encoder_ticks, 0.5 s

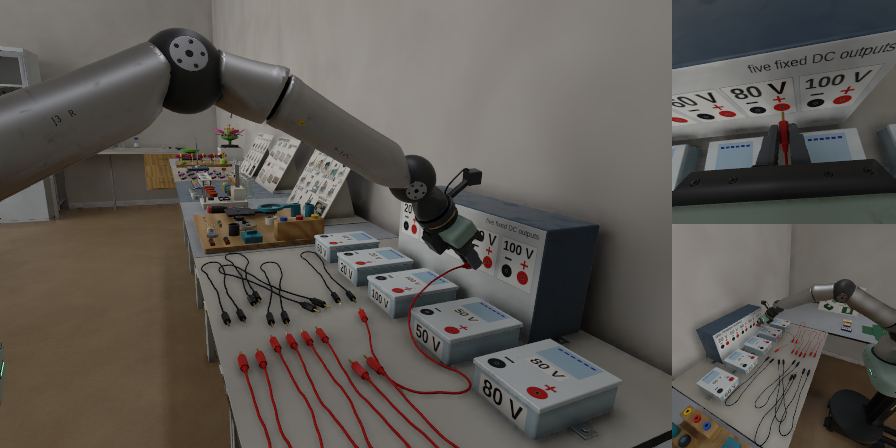R joints -10 58 -26 66 50 20 155, 855 -60 126, 70 -7 -71, -19 -98 -9, 13. Torso joints 501. Base. Camera 236 -508 375, 55 80 -25, 83 -56 3
1939,2704,1752,2797,2616,2270,3812,13,501,0,0,2048

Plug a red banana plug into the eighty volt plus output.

1939,2729,1732,2752,2611,2294,3839,0,501,0,0,2048
